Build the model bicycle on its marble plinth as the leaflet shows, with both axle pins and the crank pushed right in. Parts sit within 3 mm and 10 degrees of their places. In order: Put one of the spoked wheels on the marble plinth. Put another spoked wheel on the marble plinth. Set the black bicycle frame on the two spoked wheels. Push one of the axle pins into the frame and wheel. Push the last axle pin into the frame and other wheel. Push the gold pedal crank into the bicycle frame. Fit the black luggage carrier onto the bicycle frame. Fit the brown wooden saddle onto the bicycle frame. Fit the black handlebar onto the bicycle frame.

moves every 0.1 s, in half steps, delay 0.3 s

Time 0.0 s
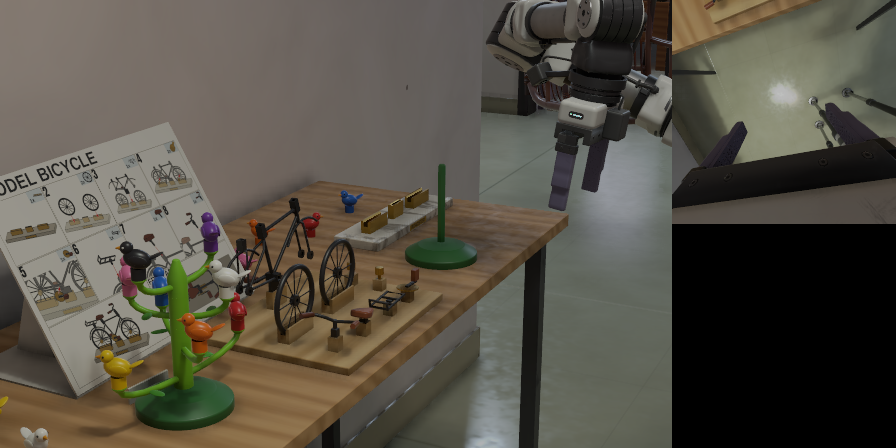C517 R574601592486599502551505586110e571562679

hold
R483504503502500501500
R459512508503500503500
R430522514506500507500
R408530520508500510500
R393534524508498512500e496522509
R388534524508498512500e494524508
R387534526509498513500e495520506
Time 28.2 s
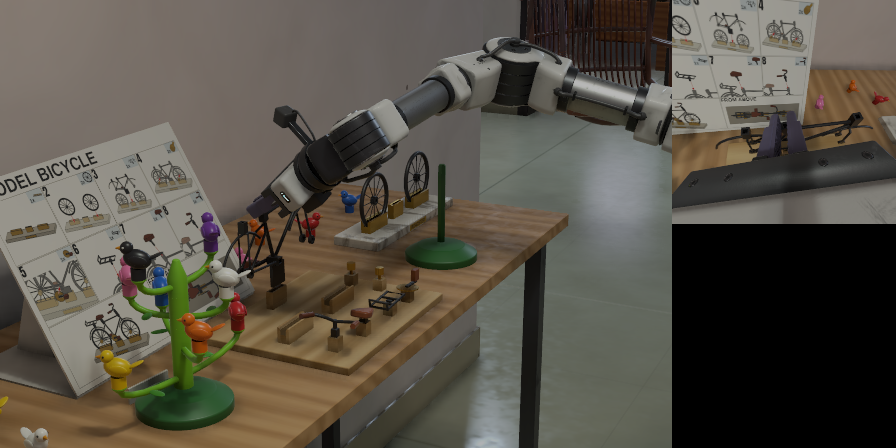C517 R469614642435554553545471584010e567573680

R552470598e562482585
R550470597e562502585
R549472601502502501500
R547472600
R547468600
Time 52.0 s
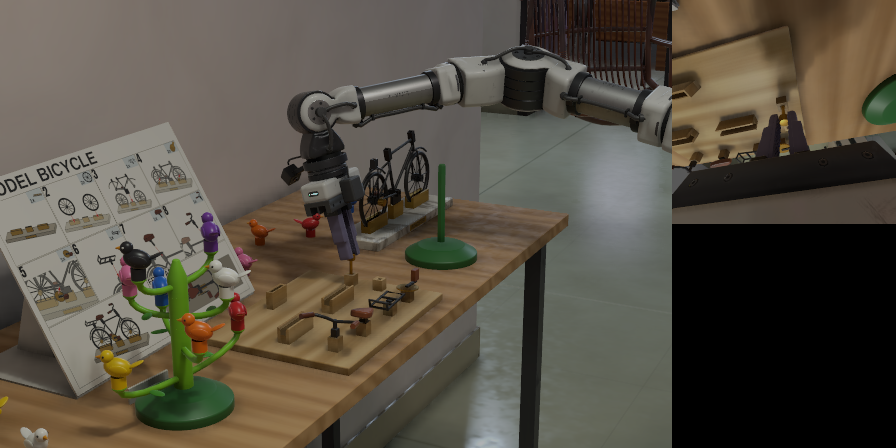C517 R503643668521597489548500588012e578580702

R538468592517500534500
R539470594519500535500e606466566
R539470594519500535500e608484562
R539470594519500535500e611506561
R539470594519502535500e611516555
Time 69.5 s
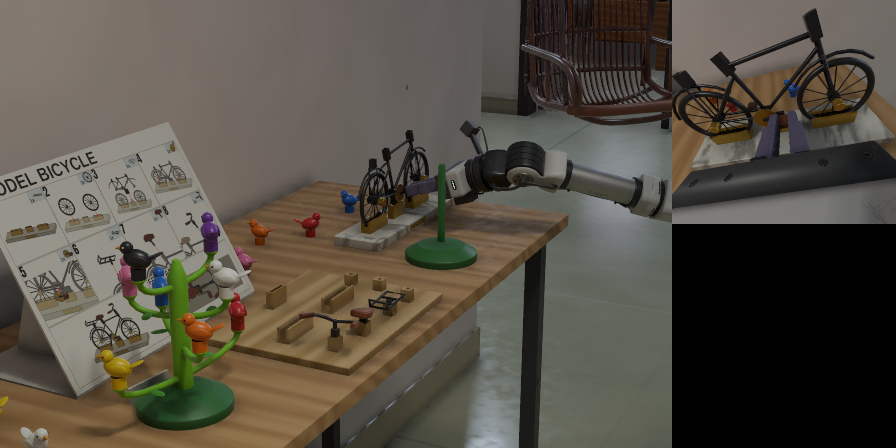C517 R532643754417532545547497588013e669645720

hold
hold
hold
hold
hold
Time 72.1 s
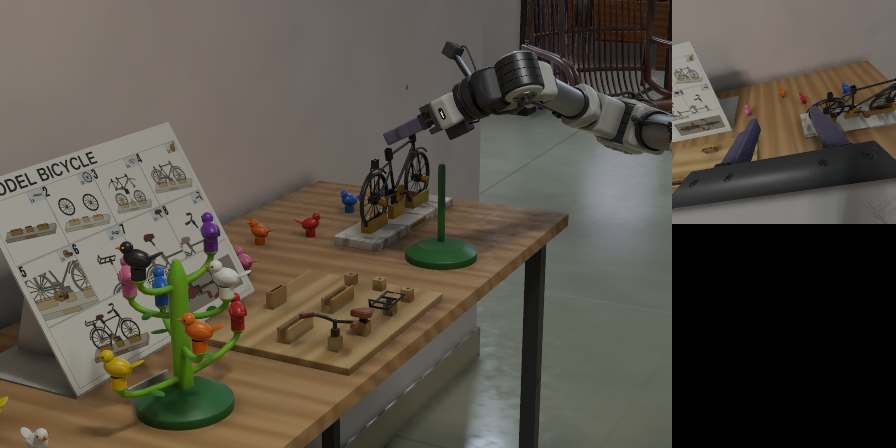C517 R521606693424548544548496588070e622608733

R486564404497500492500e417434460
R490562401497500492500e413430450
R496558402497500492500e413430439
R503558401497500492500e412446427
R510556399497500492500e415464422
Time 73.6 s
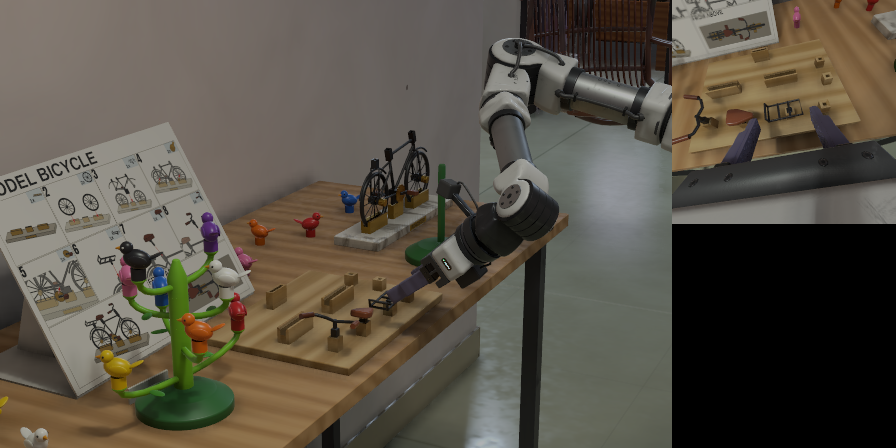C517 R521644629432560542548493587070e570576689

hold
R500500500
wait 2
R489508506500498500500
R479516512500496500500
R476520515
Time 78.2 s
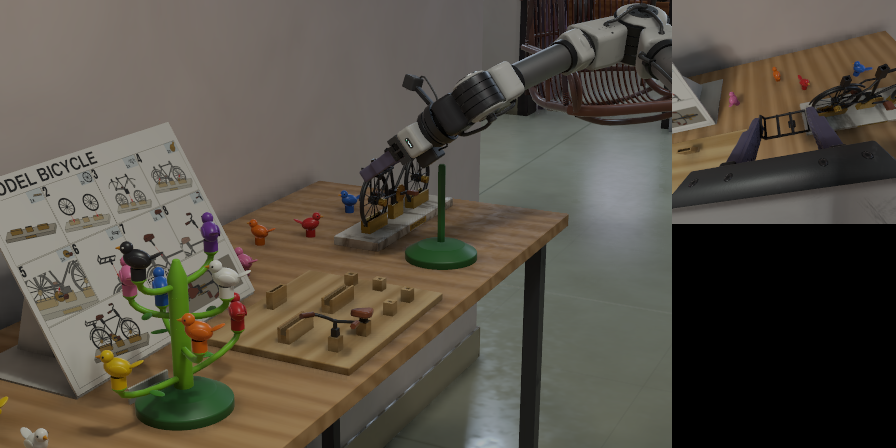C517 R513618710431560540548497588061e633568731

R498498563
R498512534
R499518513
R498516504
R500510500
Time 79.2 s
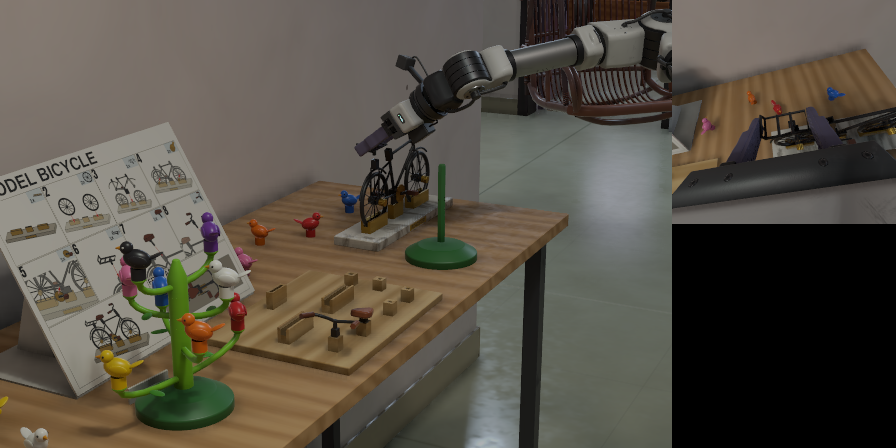C517 R512617733431560540549498587061e640572733

hold
R501502503499500502500
R503506503498500504500
R501512503498500504500
R500516500e501506503
R500516500
R500516500
R500512500
R498508499
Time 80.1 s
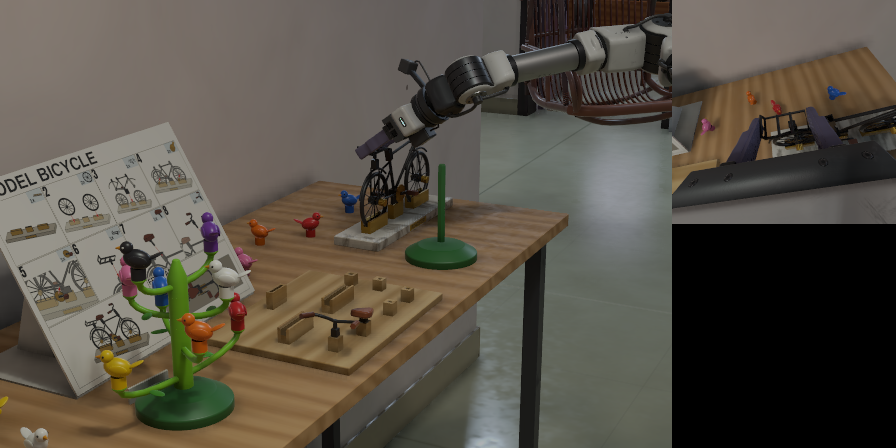C517 R512619733430559539549500587061e641574734

hold
hold
hold
R500500500500500500510
R500500500500500500508
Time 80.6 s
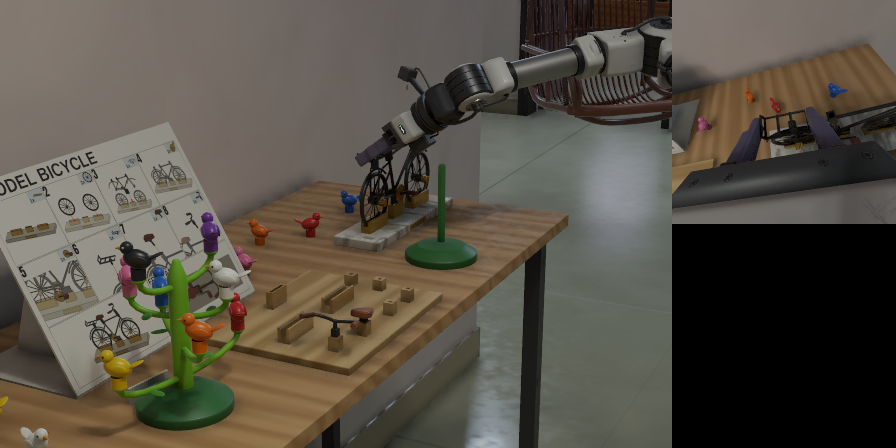C517 R512621733430559539549500587061e640575734

hold
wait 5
R518486490
R532474482
R536470474
R526480468
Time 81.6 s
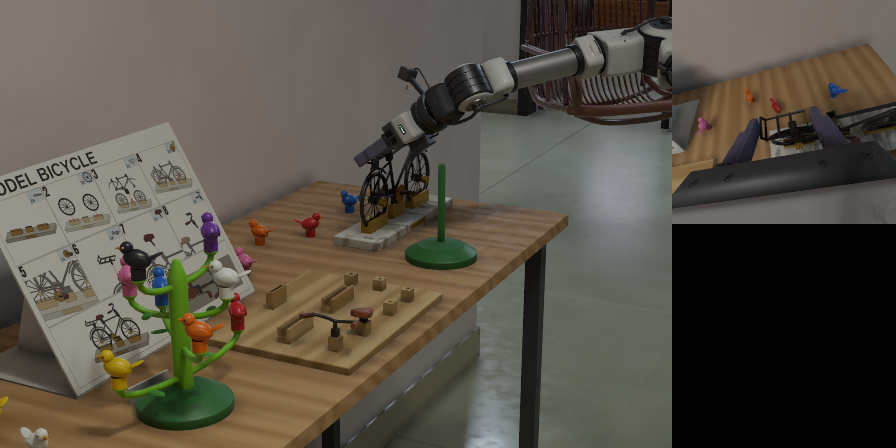C517 R512621733430559539549500587069e641574734

R514494445499500502500e502486496
R506504424498500504489
R499508405498500504500
R497512395498500504500
R497516391496498505500e441508495
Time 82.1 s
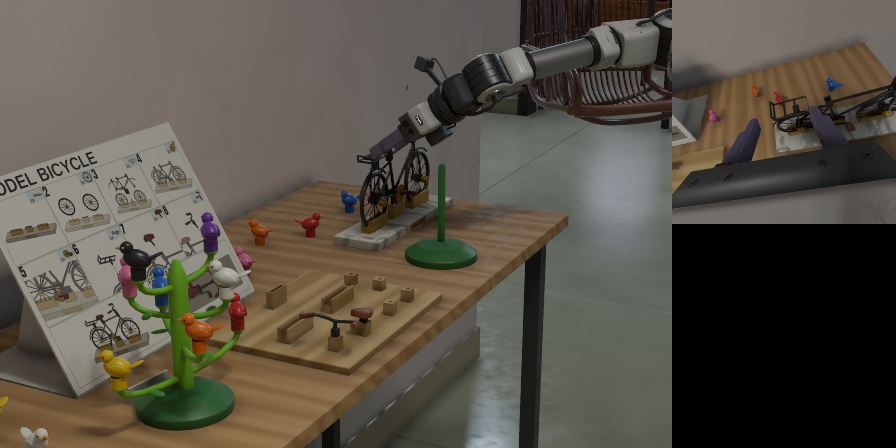C517 R519617723429559539548501587069e644571733

R496518393496498505500e435508493
R495518395498500505500e424506488
R496520393498500504500e414508481
R496520393497500503500e410510475
R495522395497500503500e405514468
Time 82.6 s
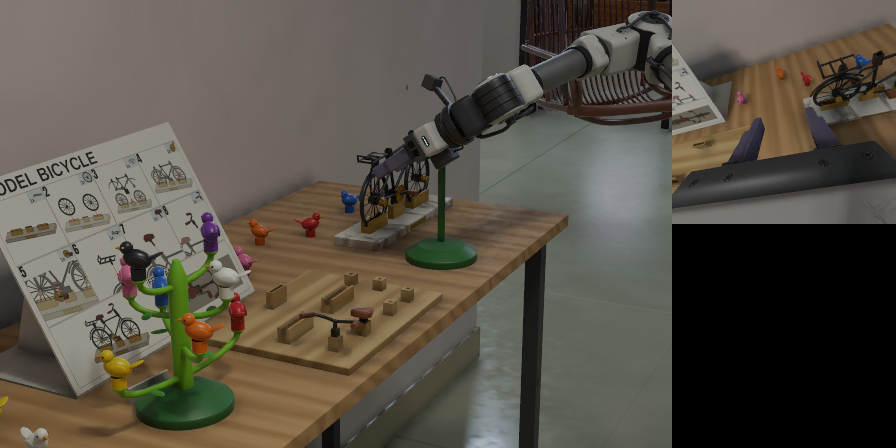C517 R518620695426557537548505588058e628573731

R495524395498500504500e404516465
R497528395498500504500e402518456
R499530394496500505500e403522447
R499528394
R499528394498500504500
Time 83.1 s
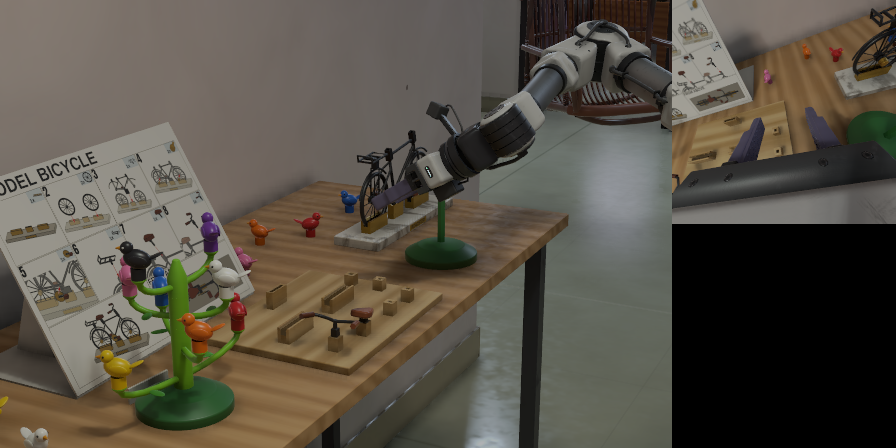C517 R517626668424555536548509588058e603577723

R499530394498500504500e409524424
R501530395498500505500e417496412
R501530395e423472397
R500528397497498503500e434474393
R498528403497498503500e444486396
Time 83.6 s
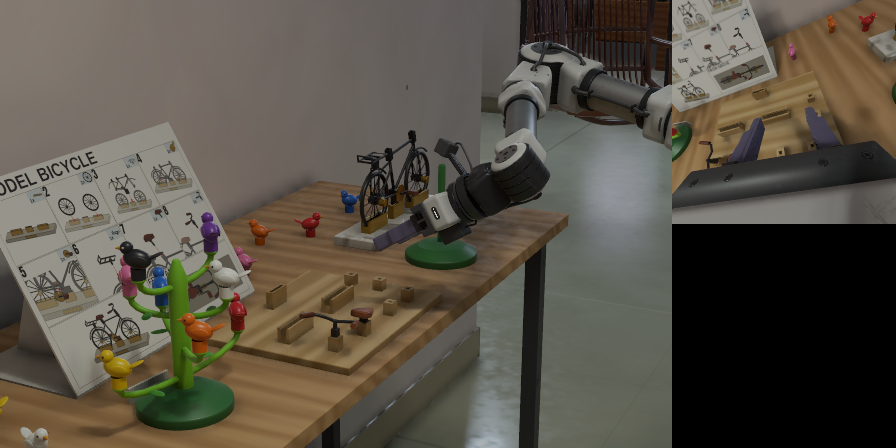C517 R516634640422552534547513587058e579581703

R496526421e458490413
R492522444499500502500e472498437
R490518474
R487514494
R490506502
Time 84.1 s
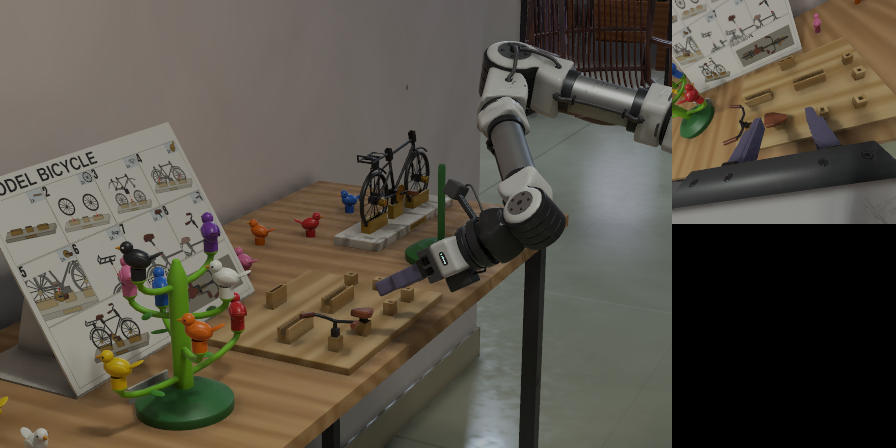C517 R516640616420550533546516587058e565577679

hold
hold
hold
hold
R486508507497500501500
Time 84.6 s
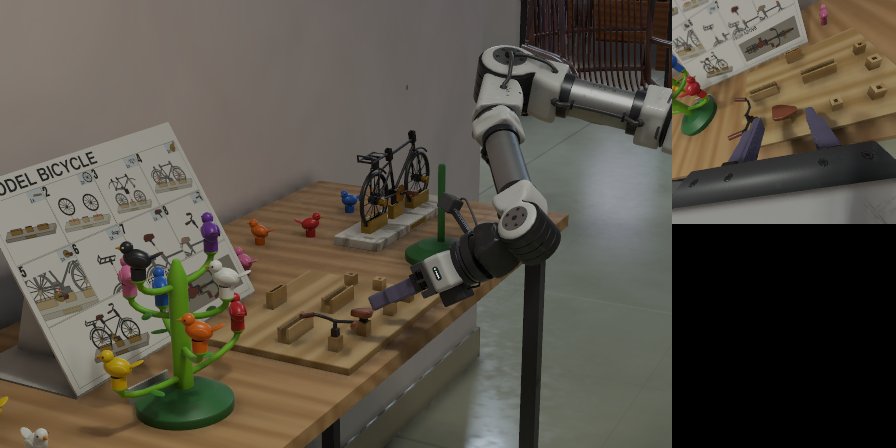C517 R514643614420550533546516587058e565578678

R475514511
R470518513
R474516510
R478514510
R481512509
R489508506
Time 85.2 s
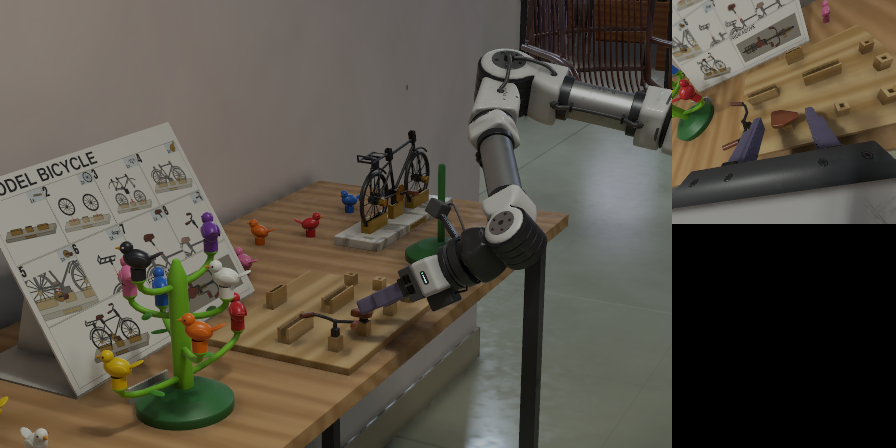C517 R508646616420550532546517587058e565580680

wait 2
R500500500500500500460
R500500500500500500460
R500500500500500500460
hold
R500500500500500500460
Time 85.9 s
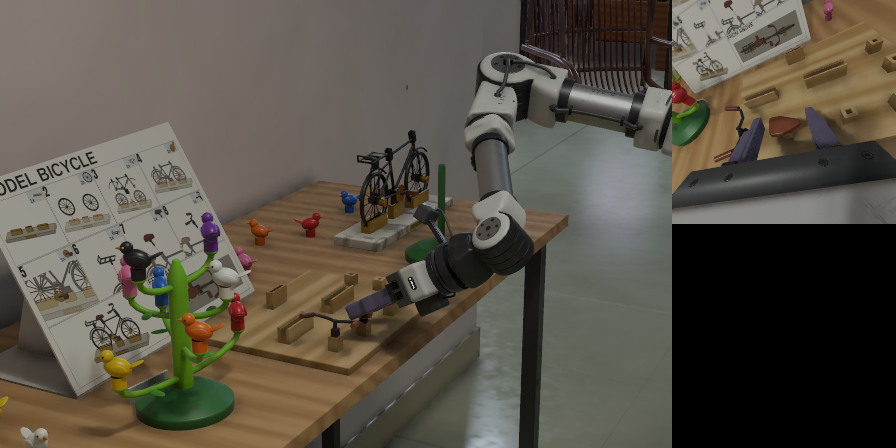C517 R506648618420550532546517587058e565581681

R500500500500500500490
R500500500500500500490
R500500500500500500490
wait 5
R500480500
R500462504
R502456521503500499500e517464521
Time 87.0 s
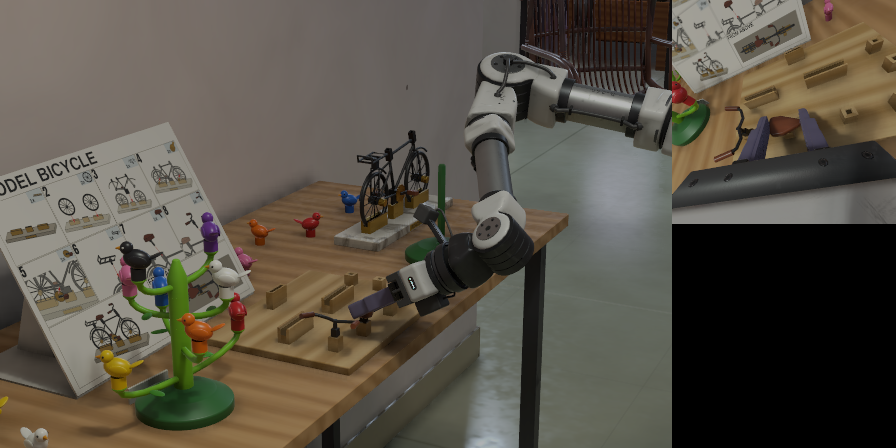C517 R506647618420550532546517587041e565581681

R504462544e526460534
R507464571505500498500
R512464591505500498500
R511464602506502496500
R512466604506502496500e569486586
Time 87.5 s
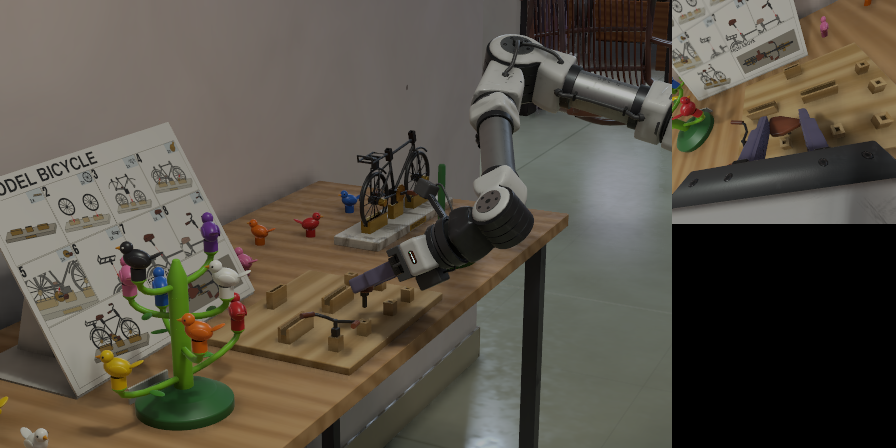C517 R507638626420550533546515587041e571573688

R511466606508502497500e574492584
R510466608507500499500e581502583
R509466607507500499500e587504579
R509466607506502496500
R507466606508502497500e589502560
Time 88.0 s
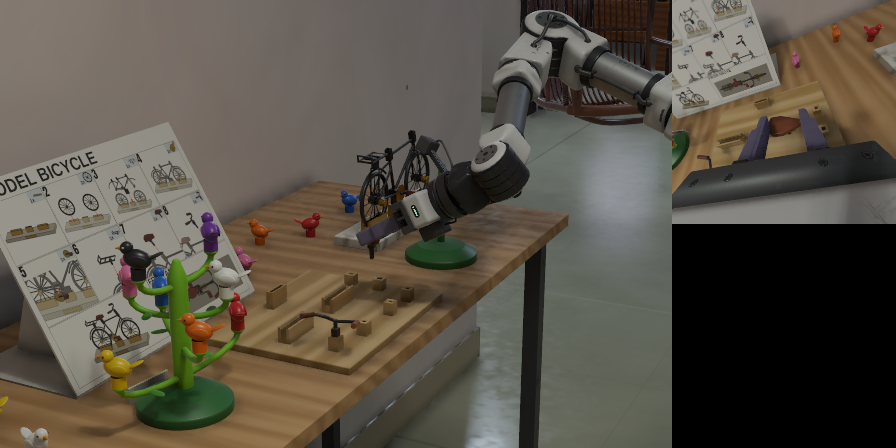C517 R510629653422550537547508588041e590568710

R507464606507500499500e591512556
R509468607507500499500
R509466607507502499500
R508466604506502496500e584504532
R507464606506502496500e581516530
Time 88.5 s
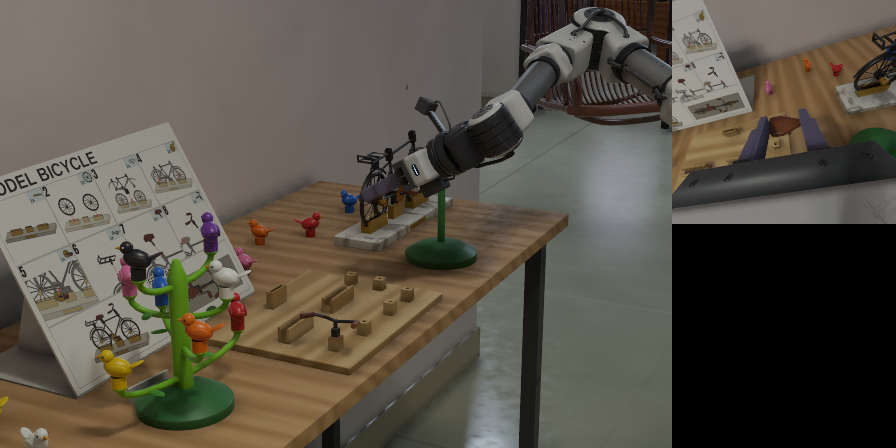C517 R512620682424550541548502588041e614569726

R509464607506500496500
R509464607507500499500
R508462604507500499500
R508462604508502497500
R509464605508502497500e551512508
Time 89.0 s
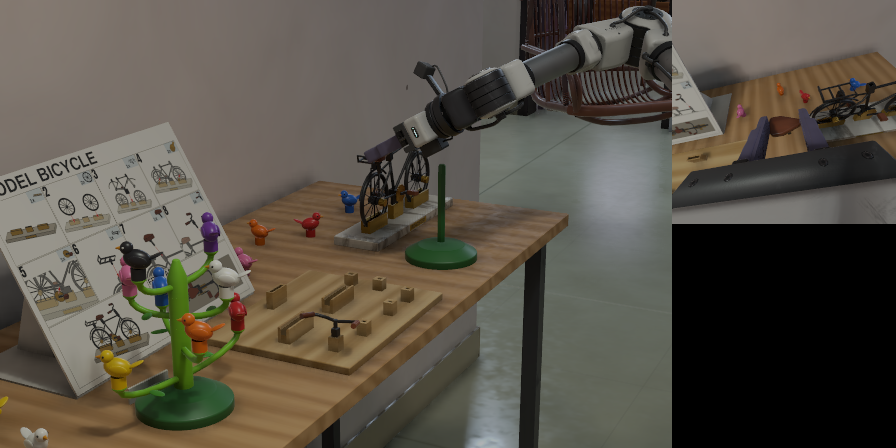C517 R514611709425550544548495587041e635569732

R512474604506502496500e546524510
R513496598505500498500e539522507
R512512580505500498500
R508524550
R505524524503502499500
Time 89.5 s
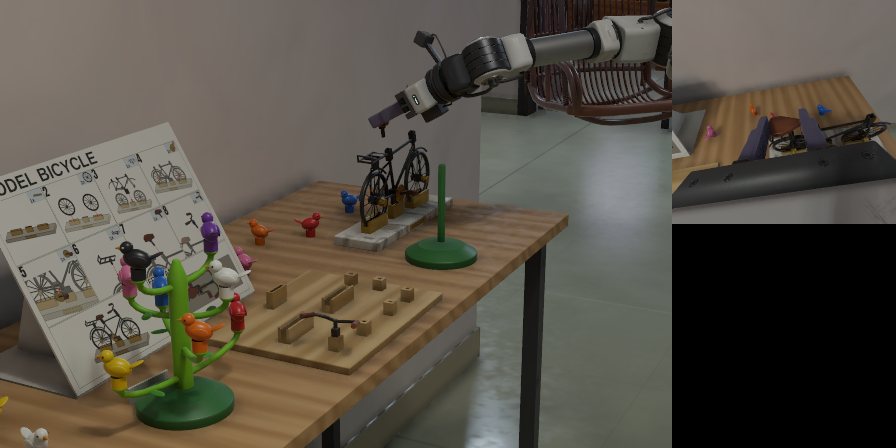C517 R517604736427549547549489587041e647572733

R502522510
R502516505
R501510503
hold
hold
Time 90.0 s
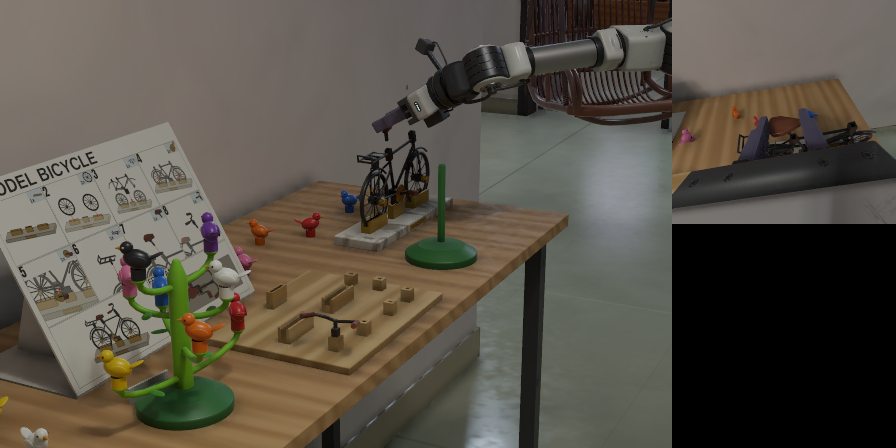C517 R518609744428549549549486586041e650576734

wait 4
R502508501500498500500
R503516503500496500500
R504518506
R502516505
R503516503
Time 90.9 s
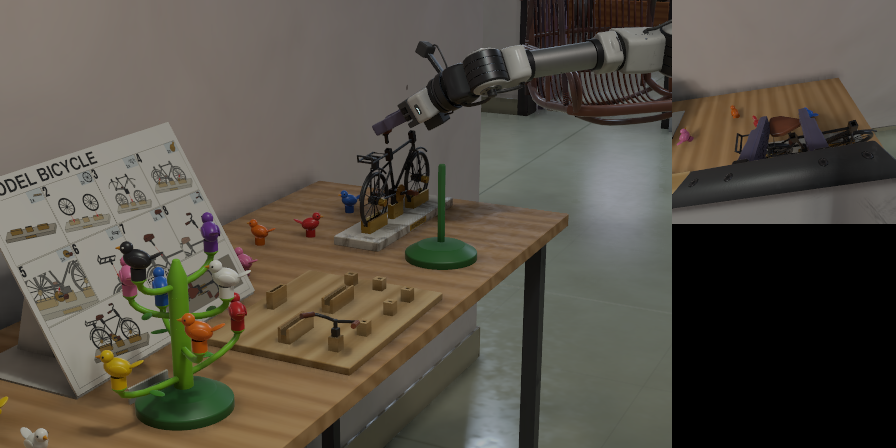C517 R519611744428549548549486586041e650577734

R501516503
R502514505
R502514505
R503512503
R499506502
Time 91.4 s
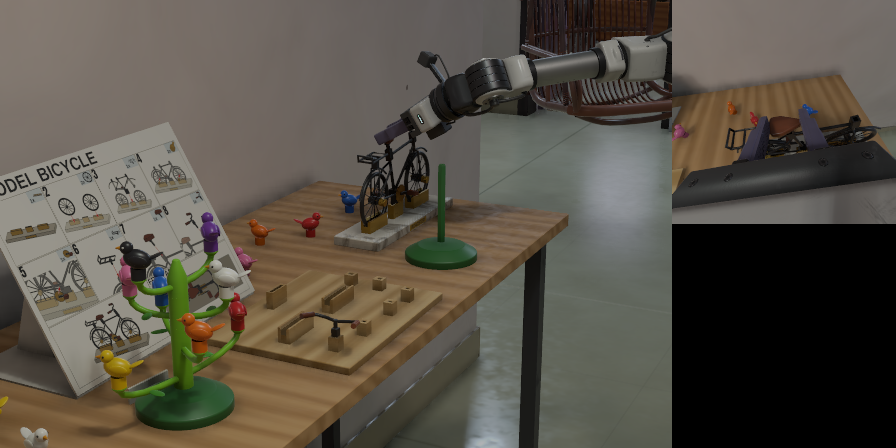C517 R519615745427549548548486587041e651580735

R494502504
R489500506e489494500
R491500505
hold
R502500501
